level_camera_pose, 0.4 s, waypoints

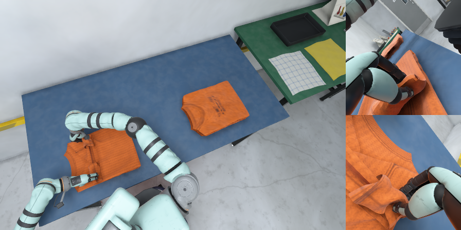R -415 971 280, 28 95 12, -87 31 -38, 3, tips 11 32 104, 17 47 105, 3 49 105. L -328 971 76, 35 92 16, -84 38 -37, 4, tips 11 -33 104, 15 -49 105, 3 -50 105. Base. Camera 1821, 6 91 41, 100 -6 0
R396743320528595512413531462003t500500500i500500500m500500500 L418743269535592516416538463004t500500500i500500500m500500500 B500500500

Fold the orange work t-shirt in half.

R395742319519598508410521461013t501494501i500505501m500502500 L417742269524597510412526461016t503509500i503496500m500498500
